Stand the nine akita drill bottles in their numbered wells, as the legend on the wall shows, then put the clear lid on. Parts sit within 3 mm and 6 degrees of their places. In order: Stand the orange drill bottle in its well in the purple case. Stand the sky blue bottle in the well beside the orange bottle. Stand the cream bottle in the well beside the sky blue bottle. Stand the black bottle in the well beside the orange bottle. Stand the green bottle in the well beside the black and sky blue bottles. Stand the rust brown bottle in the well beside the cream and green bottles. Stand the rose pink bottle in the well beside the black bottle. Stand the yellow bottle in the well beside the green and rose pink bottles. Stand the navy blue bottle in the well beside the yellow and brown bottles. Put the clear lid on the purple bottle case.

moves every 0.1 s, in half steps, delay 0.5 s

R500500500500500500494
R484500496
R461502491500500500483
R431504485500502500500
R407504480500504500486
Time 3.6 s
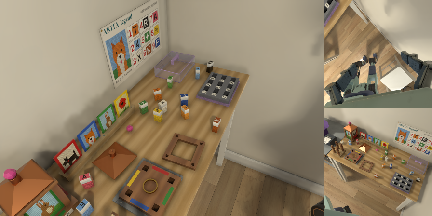C542 R661590418500600500585500553138e648481342

R393504476
R388506472500504500483
R386506473
R381506474499504502482
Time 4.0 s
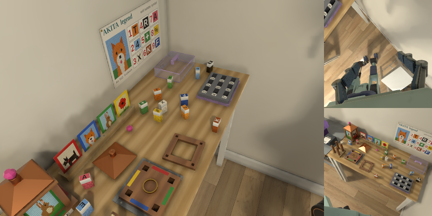C542 R655591417500600500585500553121e647481341

R382508472499504502500
R386510473499504502482
R384510473499506502500
R381510474499506502482
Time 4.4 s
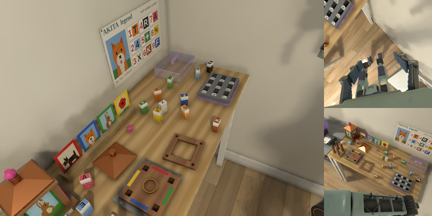C542 R632592412501600500587499550099e642479337

R382510472499504502500
R386510473499506502482
R384512473
R386514473499504502491
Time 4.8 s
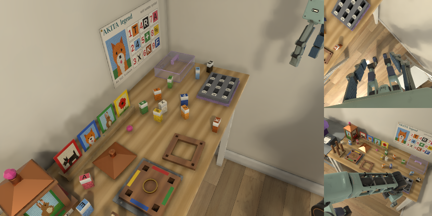C542 R607594406501600500588500547076e637479336

R384516473501506503500
R386516473502506501500
R386518473500504500500
R388522474499504502500
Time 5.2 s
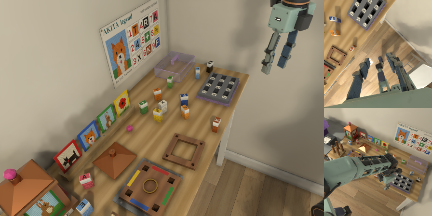C542 R581596400501600500590500543052e628482340

R389524475501504503500
R388528474501504503500
R396536475501504503500
R411540479
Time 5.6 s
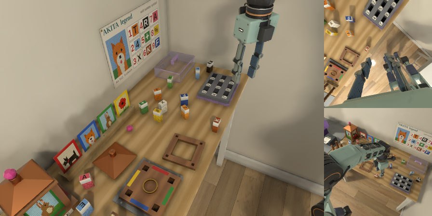C542 R556599394501600500592499540048e616487345

R435542485499502502500
R463540491e473532513
R484528498
hold
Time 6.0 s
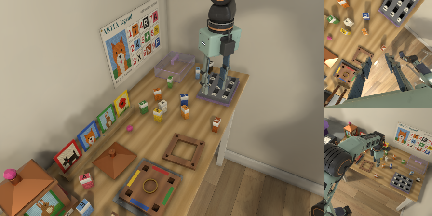C542 R531605388501600500593499537048e601496348

hold
R500500500
hold
B504500500
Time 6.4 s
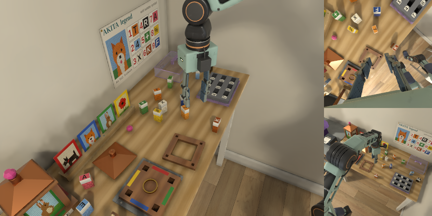C542 R519614385501600499593499536048e590506350

B513500500
B526500500
B538501500
B548501499
B557501499
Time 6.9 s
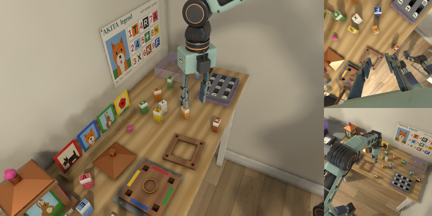C542 R519614385500600500593500536048e590507351

B561501500
B563501500
B563501500
B558501499
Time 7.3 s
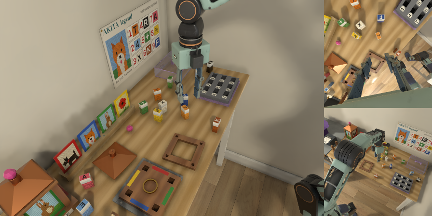C542 R514614393500600500593500536048e584507359

B552501499
B543500500
B532500500
B520500500
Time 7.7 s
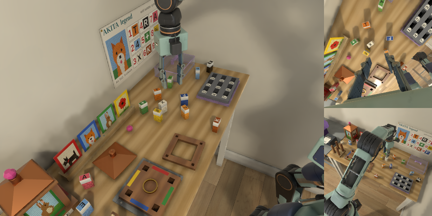C542 R499614416500600500593500536048e570507381

hold
hold
hold
hold
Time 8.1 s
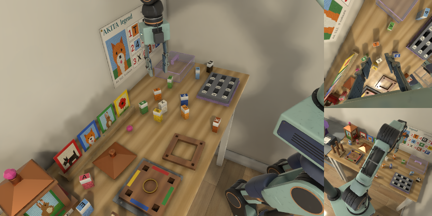C542 R487615435500600499593500536048e558507400

hold
hold
R499512502
R500530506
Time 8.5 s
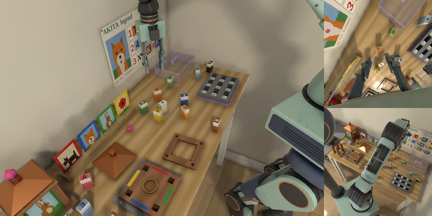C542 R485614439500600499593500536048e555507405

R500560506
R499578502
R500576500
R500552500
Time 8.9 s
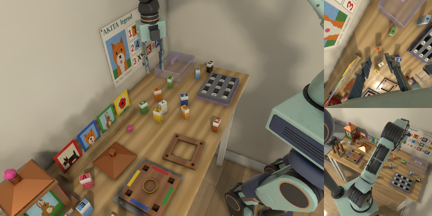C542 R485614439500600500593500536048e555507405

R502524501502502501500
hold
hold
R500500500
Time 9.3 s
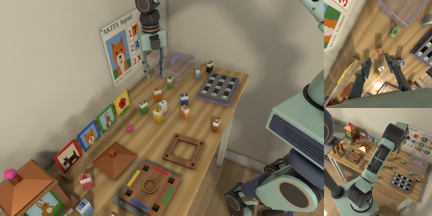C542 R484626440500600499593500536048e552512407

hold
R498508499
R498520499
R500532500
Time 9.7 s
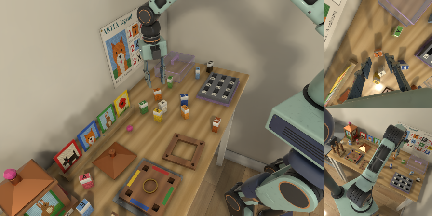C542 R485633440500600500594500535048e550515408

R500542500
R500540500
R500532500
R500520500500500500478
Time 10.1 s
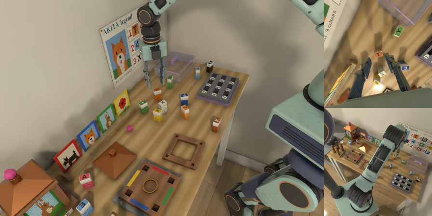C542 R484634440500600500594500535048e550515408

R500510500
R500504500
R500502500
hold
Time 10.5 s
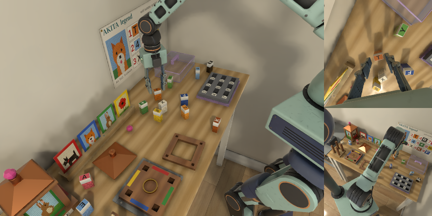C542 R484642440500600500594500535048e547520409

hold
hold
hold
R502478501500498500500
